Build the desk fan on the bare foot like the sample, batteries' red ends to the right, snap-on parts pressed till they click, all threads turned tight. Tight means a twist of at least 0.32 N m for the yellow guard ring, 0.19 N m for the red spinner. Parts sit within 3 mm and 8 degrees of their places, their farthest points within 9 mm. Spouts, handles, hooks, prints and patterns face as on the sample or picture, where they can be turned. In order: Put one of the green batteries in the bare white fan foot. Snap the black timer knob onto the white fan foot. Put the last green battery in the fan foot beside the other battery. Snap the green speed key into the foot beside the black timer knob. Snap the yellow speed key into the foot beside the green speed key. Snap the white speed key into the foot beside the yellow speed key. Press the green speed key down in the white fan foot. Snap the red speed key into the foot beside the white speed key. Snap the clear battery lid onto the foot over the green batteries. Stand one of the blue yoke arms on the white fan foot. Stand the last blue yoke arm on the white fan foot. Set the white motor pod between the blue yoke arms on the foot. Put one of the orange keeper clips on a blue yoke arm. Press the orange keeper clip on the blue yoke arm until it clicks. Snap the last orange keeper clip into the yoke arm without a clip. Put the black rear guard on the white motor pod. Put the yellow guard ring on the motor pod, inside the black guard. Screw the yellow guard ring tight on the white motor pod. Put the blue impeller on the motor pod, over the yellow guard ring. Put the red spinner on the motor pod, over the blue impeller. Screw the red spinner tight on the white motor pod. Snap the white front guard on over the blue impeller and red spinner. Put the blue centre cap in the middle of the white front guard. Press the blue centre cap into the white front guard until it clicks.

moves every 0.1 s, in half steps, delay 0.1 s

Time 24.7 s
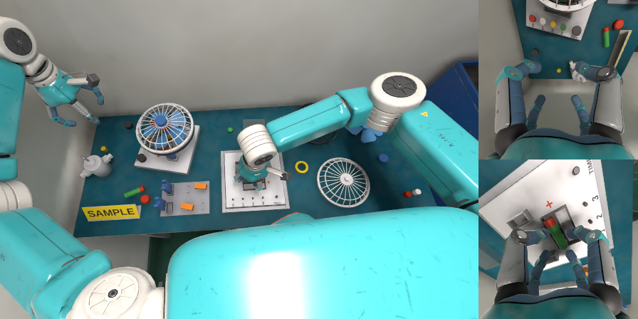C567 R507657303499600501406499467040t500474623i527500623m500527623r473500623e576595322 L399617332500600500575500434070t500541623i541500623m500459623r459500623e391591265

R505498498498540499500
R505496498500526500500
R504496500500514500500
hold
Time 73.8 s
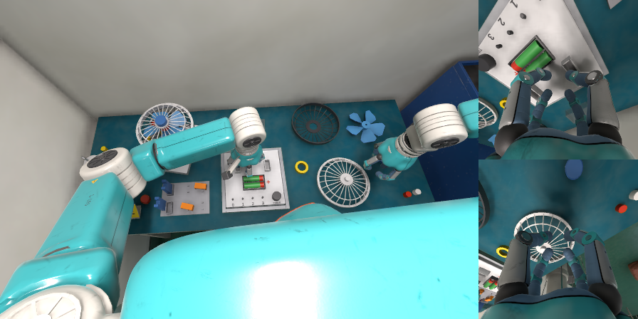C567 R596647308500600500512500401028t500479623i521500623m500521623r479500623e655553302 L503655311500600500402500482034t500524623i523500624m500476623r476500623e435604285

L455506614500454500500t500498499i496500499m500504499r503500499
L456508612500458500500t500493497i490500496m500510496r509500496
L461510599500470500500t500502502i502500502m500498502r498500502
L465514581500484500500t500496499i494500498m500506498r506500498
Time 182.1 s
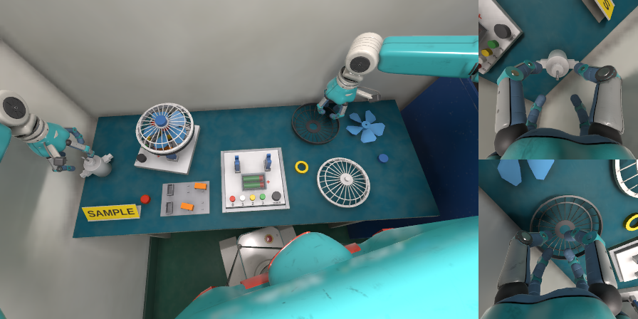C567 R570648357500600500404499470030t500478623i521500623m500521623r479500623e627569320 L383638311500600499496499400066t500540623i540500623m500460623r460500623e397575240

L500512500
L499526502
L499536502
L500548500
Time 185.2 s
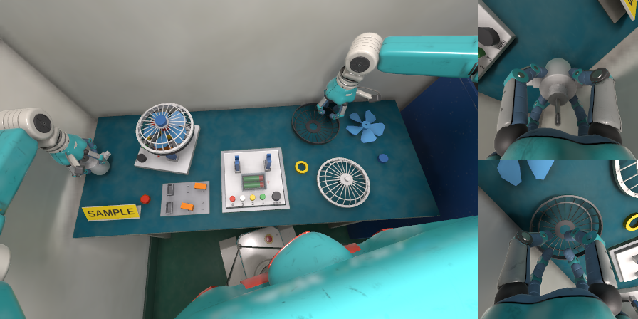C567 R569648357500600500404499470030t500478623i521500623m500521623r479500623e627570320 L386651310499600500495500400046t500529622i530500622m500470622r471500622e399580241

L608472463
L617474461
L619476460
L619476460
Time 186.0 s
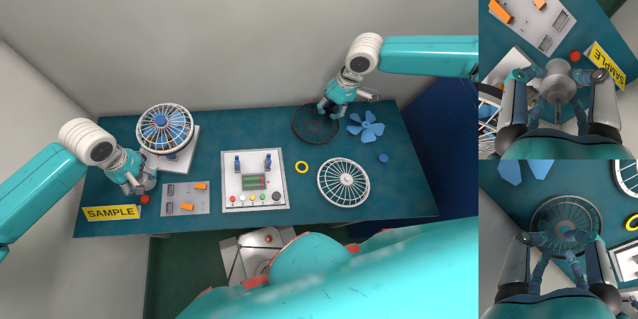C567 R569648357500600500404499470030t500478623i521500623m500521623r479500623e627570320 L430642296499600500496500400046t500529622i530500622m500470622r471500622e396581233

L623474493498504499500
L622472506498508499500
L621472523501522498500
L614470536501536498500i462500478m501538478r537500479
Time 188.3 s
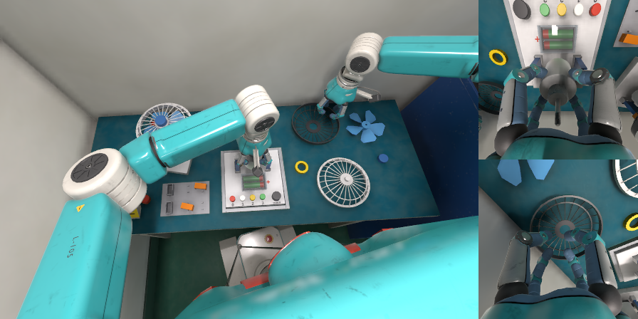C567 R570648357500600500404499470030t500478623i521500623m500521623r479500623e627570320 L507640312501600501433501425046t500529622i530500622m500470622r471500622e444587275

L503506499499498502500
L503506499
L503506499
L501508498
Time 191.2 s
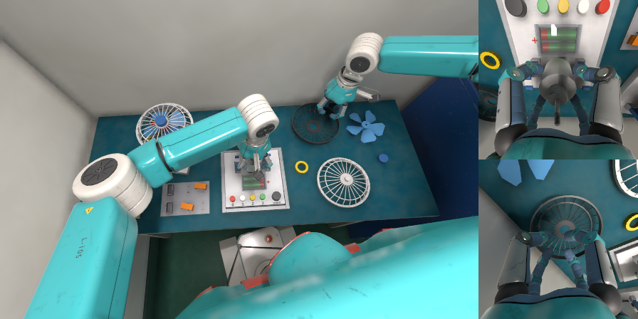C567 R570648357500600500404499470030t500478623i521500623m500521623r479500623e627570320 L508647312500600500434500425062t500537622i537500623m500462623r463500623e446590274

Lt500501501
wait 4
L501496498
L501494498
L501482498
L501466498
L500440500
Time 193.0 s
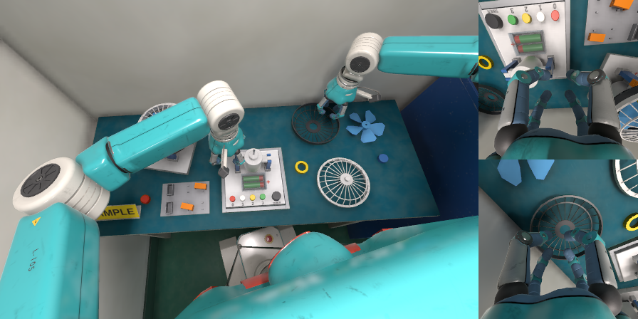C567 R569648357499600500404499470030t500478623i521500623m500521623r479500623e627570320 L488636309500600500427500432035t500524622i523500622m500476622r477500622e427585268

L412556431499518502500i511500504m500490504r489500504
L419554416499516502500t500510504
L429550415500512500500
L440548420500508500500
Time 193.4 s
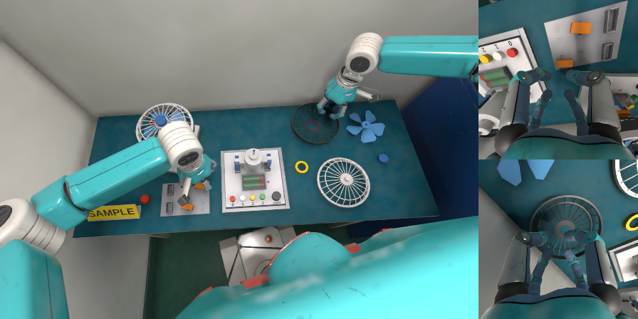C567 R569648357499600500404499470030t500478623i521500623m500521623r479500623e627570320 L470647297500600500419500441035t500525622i523500622m500477622r477500622e410588252

L453542433e460498437
L470534458500502500500
L486524479
L495512493
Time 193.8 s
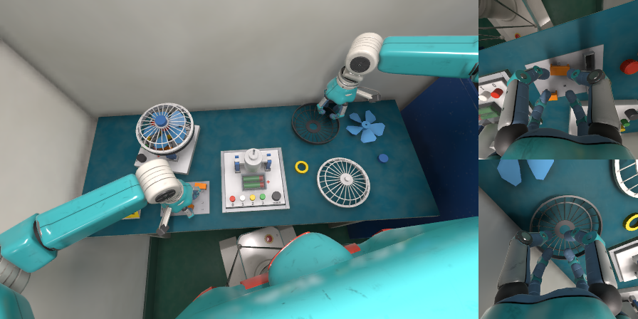C567 R569648356500600500404499470030t500478623i521500623m500521623r479500623e627570320 L458658281501600500416501445040t500527623i527500623m500474623r473500623e401589238

L499502497
hold
hold
hold
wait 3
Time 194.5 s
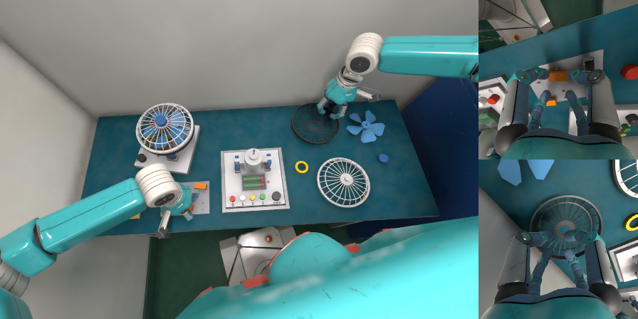C567 R570648357500600500404499470030t500478623i521500623m500521623r479500623e627570320 L457660280501600500416500445040t500527623i527500623m500474623r473500623e401589237

hold
hold
L500500500
hold
L501498498
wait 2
L501500498
L501506498
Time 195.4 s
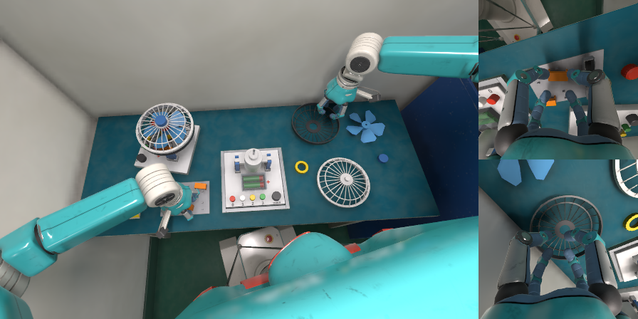C567 R570648357500600500404499470030t500478623i521500623m500521623r479500623e627570320 L457660280501600500416500445040t500527623i527500623m500474623r473500623e401589237

L501516498501500503500
L501524498
L501522498
L499516497t500499500i499500500r501500500
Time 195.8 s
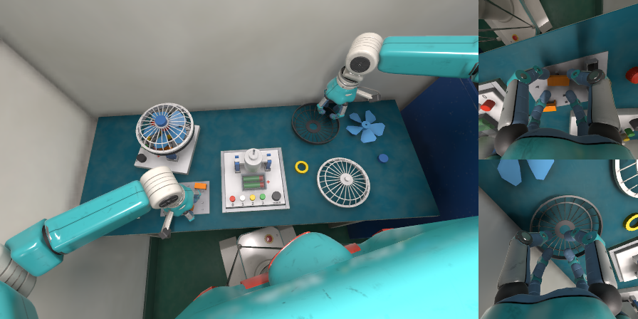C567 R570648357500600500404499470030t500478623i521500623m500521623r479500623e627570320 L458665280500600500416500445040t500527623i527500623m500474623r473500623e402591237

L501508498t500495500i491500500m500509500r509500500
L501502498t500495500i490500500m500510500r510500500
Lt500495500i495500500m500505500r505500500
Lt500495500i495500500m500505500r505500500
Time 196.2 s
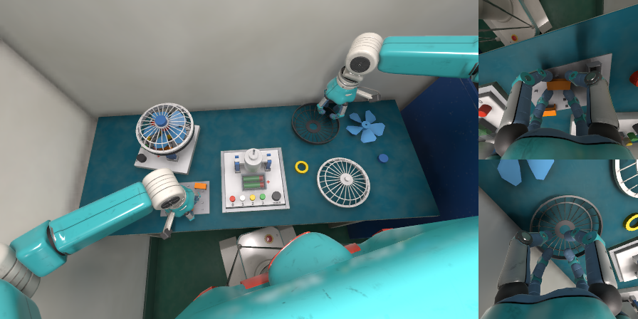C567 R570648357500600500404499470030t500478623i521500623m500521623r479500623e627570320 L458667280499600500416500445029t500522623i520500623m500480623r480500624e403593237

Lt500498499i498500499m500501499r502500499
Lt500489494i482500491m500518491r518500491
Lt500480489i470500481m500530481r530500481
Lt500478486i467500477m500533477r532500477
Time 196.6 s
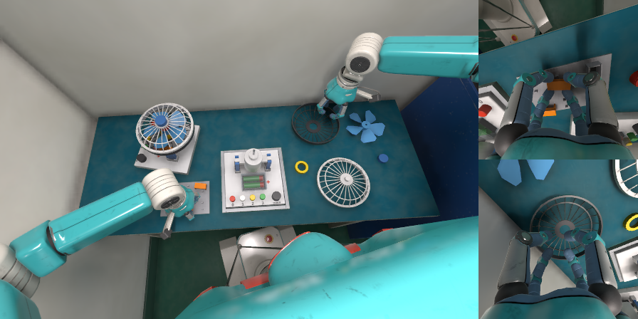C567 R570648357500600500404499470030t500478623i521500623m500521623r479500623e627570320 L458666280499600500416500445025t500520623i519500623m500481623r482500623e403593237

Lt500478487i467500477m500532477r532500477
hold
Li467500476m500533476
hold
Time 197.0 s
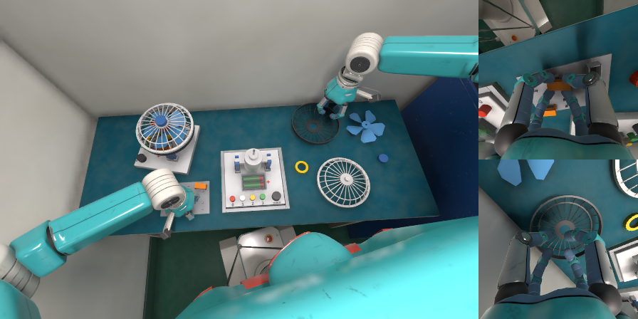C567 R570648357500600500404499470030t500478623i521500623m500521623r479500623e627570320 L458666280499600500416500445022t500518622i517500622m500483622r484500622e403593237

hold
L501490498
L501478498
L506464505
L516456513500504500500
L532454525500520500500
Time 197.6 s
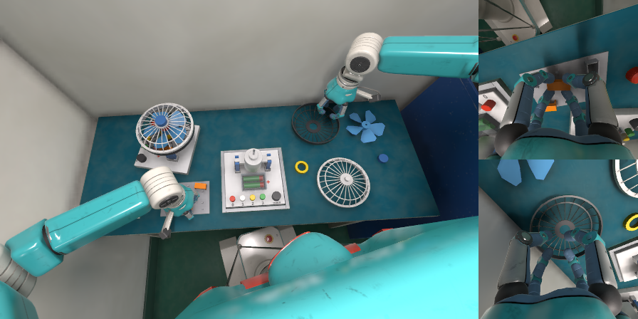C567 R569648357500600500404499470030t500478623i521500623m500521623r479500623e627570320 L458663281499600500416500445022t500518622i517500622m500483622r484500622e402591238

L548454538500540500500
L556460544501554498500
L554466543501564498500
L550470539501568498500
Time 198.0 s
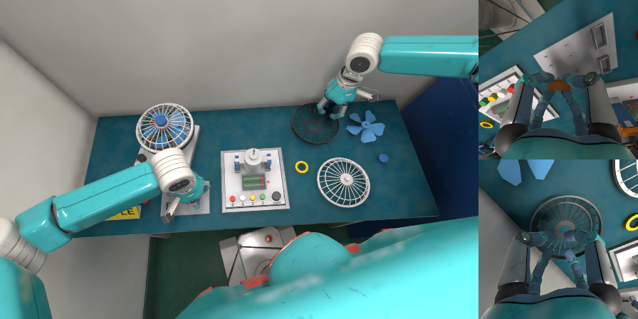C567 R570648357500600500404499470030t500478623i521500623m500521623r479500623e627570320 L466655287500600500407500463022t500518622i517500622m500483622r484500622e407588248

L546470537501568498500i468499477m500532477r531499477
L548470538501570498500
L548472538501570498500
L550472539502568496500i468499477m500533476r531499477
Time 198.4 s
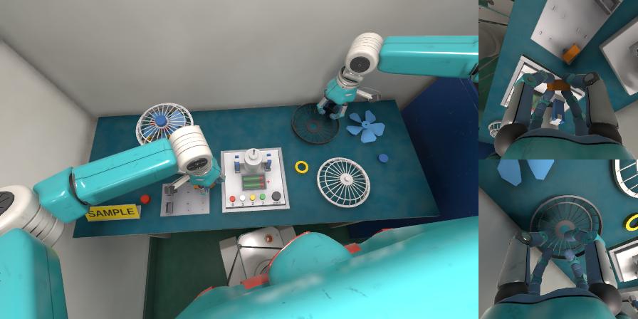C567 R570648357500600500404499470030t500478623i521500623m500521623r479500623e627570320 L477648297502600501402501519022t500518622i517500622m500483622r484500622e415583260

L554468543502566496500i468499477r531499477
L558468545503554499500i468499477r531499478
L558472545503538499500i468499477r531499478
L545484534501520498500i468498477r531498478
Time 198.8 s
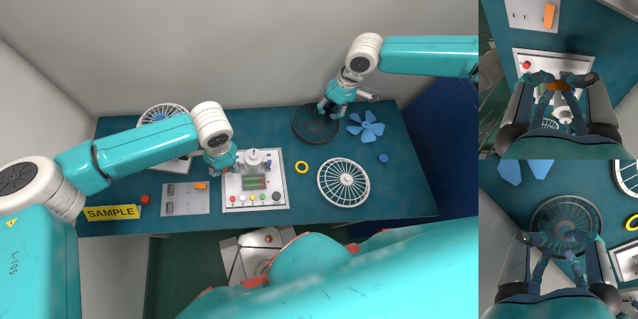C567 R569648357500600500404499470030t500478623i521500623m500521623r479500623e627570320 L489642306503600500421503561022t500518622i517500622m500483622r484500622e425578270

L526498520i468498477r531498478
L512502508i468498477r531498478
L504502502502500501500t500480488i468498477r531498478
L501498498i468498477r531498478
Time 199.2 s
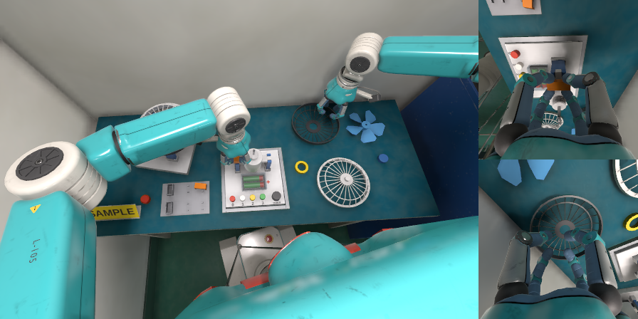C567 R570648357500600500404499470030t500478623i521500623m500521623r479500623e627570320 L495641311504600500427503568022t500518622i517500622m500483622r484500622e432578274

Li468498477r531498478
Li468498477r532498477
Li468498477r532498477
Li468498477r532498477
Li468498477r532498477
Li468498477r532498477
Li468498476r532498477
Li468498476r532498477
L499500497499500497500i468498477r532498477
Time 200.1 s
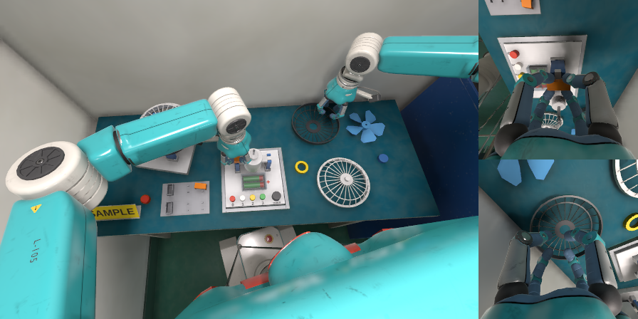C567 R570648357500600500404499470030t500478623i521500623m500521623r479500623e627570320 L496641312504600501427502568022t500518622i517500622m500483622r484500622e432578274

L499504497500500496500i468498477r532498477
L497506496502500492500i468498477r532497477
L499504497502500492500i468497477r532497477
L499506497501500494500i468497477r532497477
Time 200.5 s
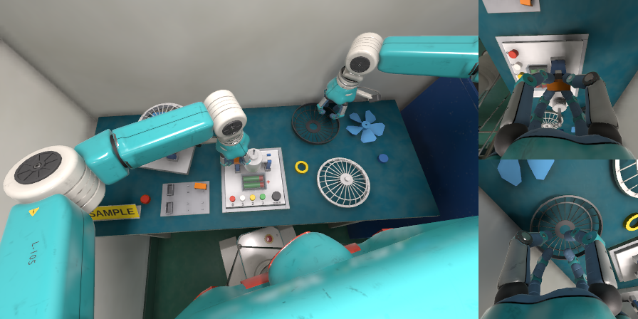C567 R570648357500600500404499470030t500478623i521500623m500521623r479500623e627570320 L495642311508600501427505568022t500518622i517500622m500483622r484500622e430579273

L501508498i468497477r532497477
L501510498i468497477r532497477
L501510498i468497477r532497477
L499508497i468497477r532497477
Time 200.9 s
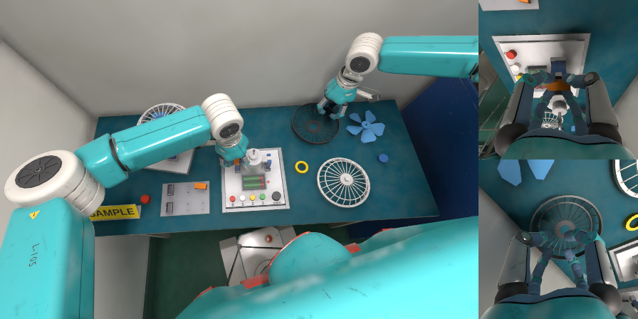C567 R570648357500600500404499470030t500478623i521500623m500521623r479500623e627570320 L495645311510599501427507568022t500518622i517500622m500483622r484500622e430581272

L499508497i468497477r532497477
L501508498i468497476r532497477
L501508498i468497476r532497476
L499508497i468497476r532497476
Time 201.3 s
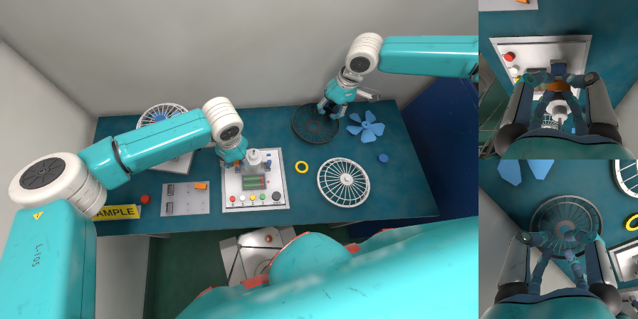C567 R570648357500600500404499470030t500478623i521500623m500521623r479500623e627570320 L495647311510599501427507568022t500518622i517500622m500483622r484500622e430582271

L499512497i468497476m500533475r532497476
L497516496t500480488i467497476m500534475r533497476
L497520496t500479488i467497476m500534474r533497475
L496524495i466497475m500535474r534497474
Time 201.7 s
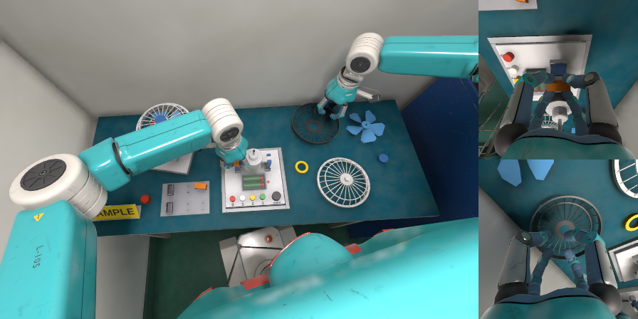C567 R570648356499600500404499470030t500478623i521500623m500521623r479500623e627570320 L495647311510599502427506569021t500517621i516500621m500483622r484500622e430582271

L496528495t500477485m500534474
L494532495i466500474
L494536495
L499500502500500500500t500476484i465500472m500536473r536500472
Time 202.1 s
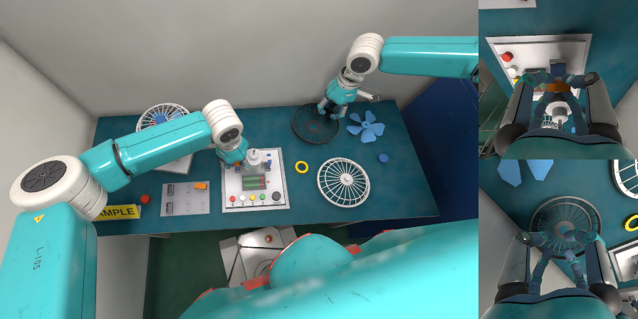C567 R570648356499600500404499470030t500478623i521500623m500521623r479500623e627570320 L496648311511599503428506569020t500517621i516500621m500483621r484500621e430583271

Li464500472m500536472r536500471
hold
hold
hold
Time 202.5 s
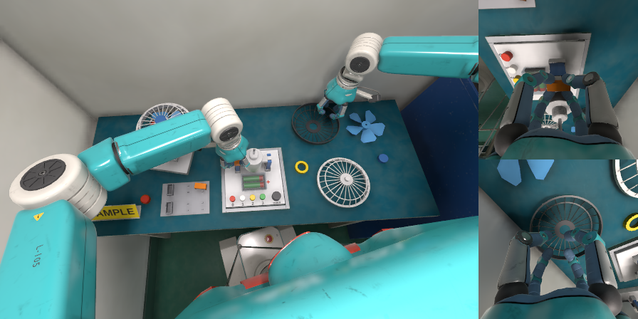C567 R570648356500600500404499470030t500478623i521500623m500521623r479500623e627570320 L496647312511599503428506569020t500517621i516500621m500483622r484500622e430582271

hold
L500502500t500479487i468500477m500532477r532500476
L500500500t500491495i485500492m500515492r516500492
Lt500501500i500500501m500500501r500500501
L500500500t500502500i501500500m500499500r499500500
Lt500502500i502500500m500498500r498500500
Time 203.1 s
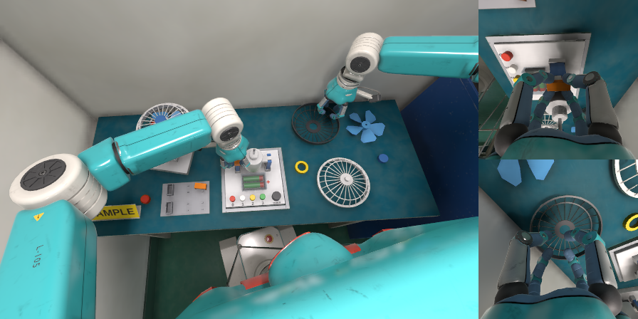C567 R570648356499600500404499470030t500478623i521500623m500521623r479500623e627570320 L496647312511599502428506569023t500519621i518500622m500482622r483500623e430582271

L500500500t500503500i503500499m500497499r497500499
Lt500508501i509500500m500492500r491500500
Lt500510501i510500501m500490500r489500500
L501492498499500502500t500507501r492500500
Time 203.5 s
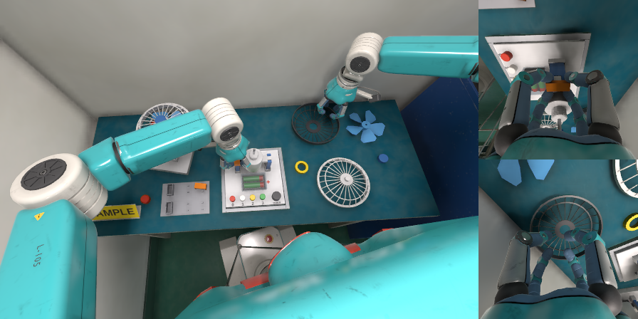C567 R570648357500600500404499470030t500478623i521500623m500521623r479500623e627570320 L496647312511599502428506569030t500522621i521500622m500479622r480500622e430582271

L501486498499500506500t500502501i503500501m500497501r497500500
L503482499497500510500
L503482499495500513500
L503484499496500512500
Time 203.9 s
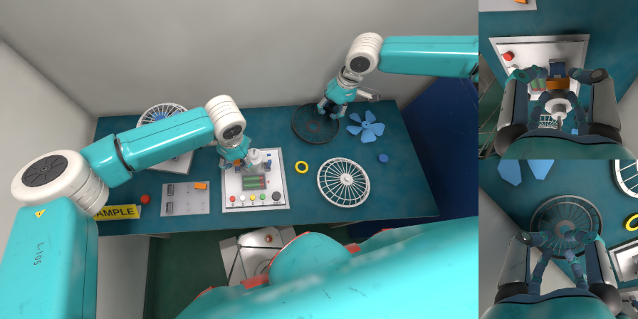C567 R570648357500600500404499470030t500478623i521500623m500521623r479500623e627570320 L496646312508600502427505569046t500530623i529500623m500471623r471500623e431581273

L502486496498500508500t500496500i496500500m500504500r503500501
L500492496500500504500t500495500i495500500m500505500r504500501
Lt500495500m500505500r504500500
L501498498t500495500i495500500m500505500r506500500
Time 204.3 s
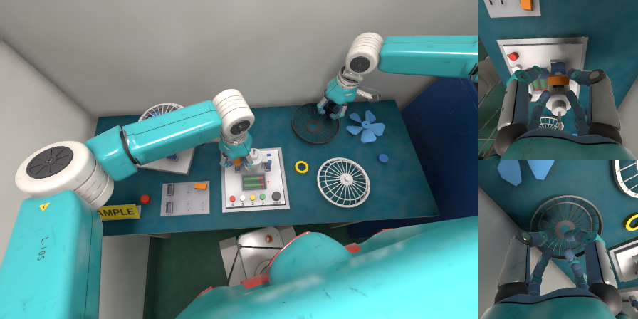C567 R570648357500600500404499470030t500478623i521500623m500521623r479500623e627570320 L496643312501600499427501568041t500527623i527500623m500473623r472500623e434579275

Lt500495500i495500500m500505500r506500500
Lt500495500i495500500m500505500r505500500
Lt500495500i495500500m500505500r506500500
Lt500495500i495500500m500505500r506500500
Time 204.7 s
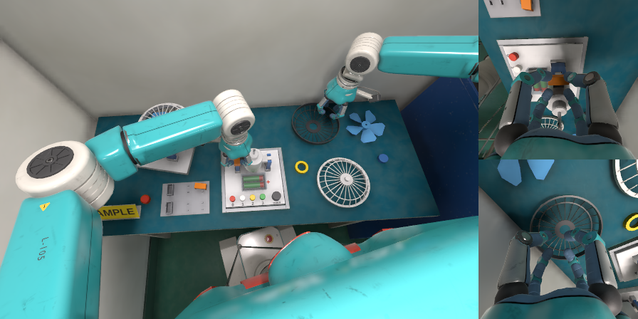C567 R570648357500600500404499470030t500478623i521500623m500521623r479500623e627570320 L496643312500600500427501569027t500520623i521500623m500479623r479500623e434579275

Lt500495500i495500500m500505500r506500500
Lt500495500i495500500m500506500r506500500
Lt500495500i495500500m500506500r506500500
Lt500495500i495500500m500506500r506500500
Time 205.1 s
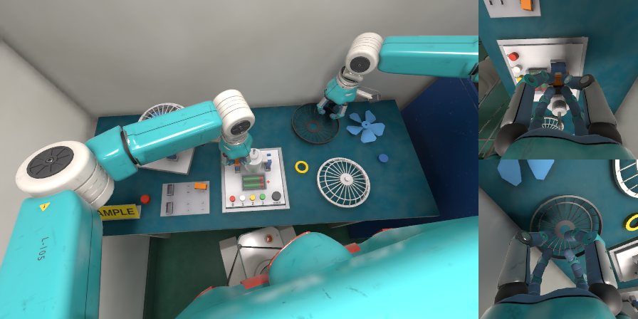C567 R570648357500600500404499470030t500478623i521500623m500521623r479500623e627570320 L496643312500600500427501569015t500514623i515500623m500485624r486500624e434579275

Lt500498500m500503499r503500499
Lt500494497i491500496m500509495r510500495
Lt500499500i497500500m500502500r501500500
Lt500496498i494500497m500506497r507500497
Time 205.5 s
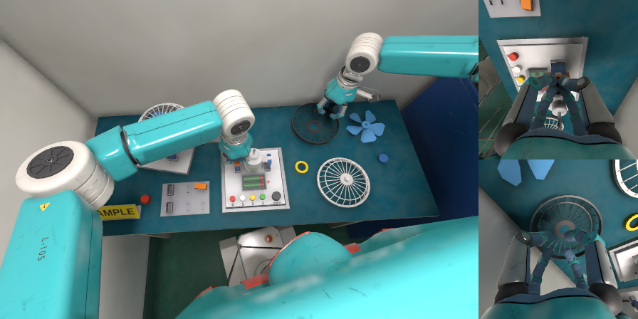C567 R570648357500600500404499470030t500478623i521500623m500521623r479500623e627570320 L496643312500600500427501569004t500509623i510500623m500491622r492500622e434579275

Lt500498499i497500498m500504498r504500498
Lt500500501i500500501m500500501r499500500
Lt500501501i501500501m500499501
hold
L501502498
L501506498
L499508497
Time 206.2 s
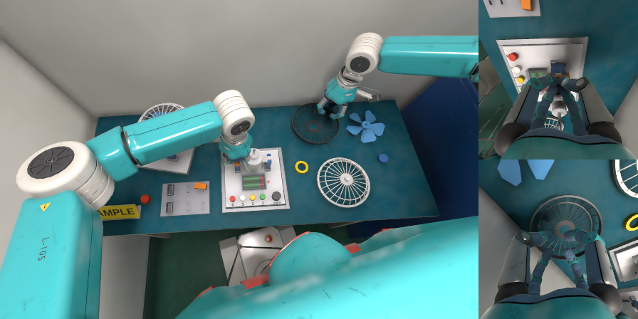C567 R570648357500600500404499470030t500478623i521500623m500521623r479500623e627570320 L496644312500600500427501569005t500509623i509500623m500491623r491500623e434579275

L499508497
L499512497
L497516496i499500500
L497520496
L496524495
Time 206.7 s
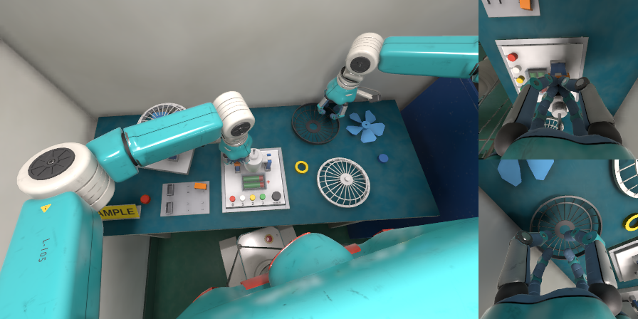C567 R570648356499600500404499470030t500478623i521500623m500521623r479500623e627570320 L496644312501600500427500569004t500509623i509500623m500491623r491500623e434579275

L496528495
L496532495
L495534497r501500501
L499500502500500500500m500501501
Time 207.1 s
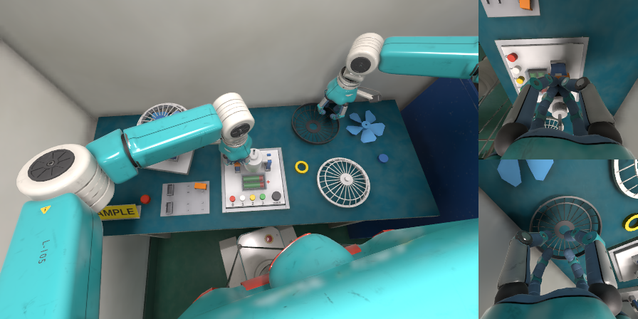C567 R570648356499600500404499470030t500478623i521500623m500521623r479500623e627570320 L496645311501600501427500569004t500509623i509500623m500491623r491500623e434580274

hold
hold
hold
hold
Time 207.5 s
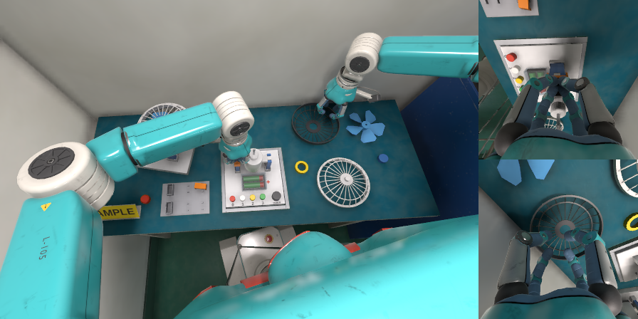C567 R569648357500600500404499470030t500478623i521500623m500521623r479500623e627570320 L496644312501600501427500569004t500509623i509500623m500491624r492500624e434579274

hold
L499490497t500502500i502500500m500498500r498500500
L497480496m500497500r497500500
L488480492500494500500m500498499r498500499
